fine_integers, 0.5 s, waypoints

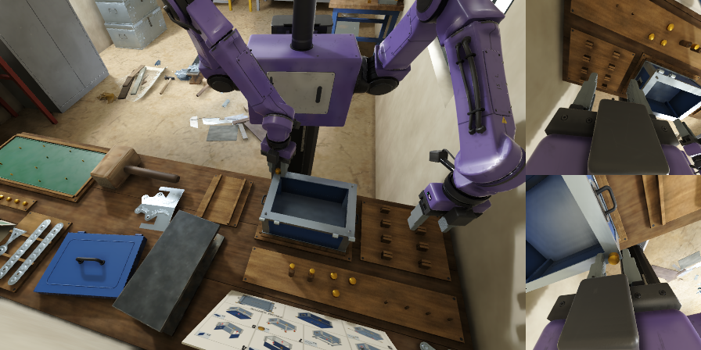R 296 -54 138, 0 0 -100, -38 -92 0, 33. L 520 299 243, 0 0 -100, 0 -100 0, 56. Base. Camera 815 -25 765, -62 -10 -78, -10 99 -4
29565,-5351,13754,-30787,6147,53,3294,52035,29942,24280,31395,5,-26,5628,0,0,0

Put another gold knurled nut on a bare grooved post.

34424,-10717,19392,-31094,4314,24,3294,52044,29919,24270,31396,5,-20,5628,1,0,-3
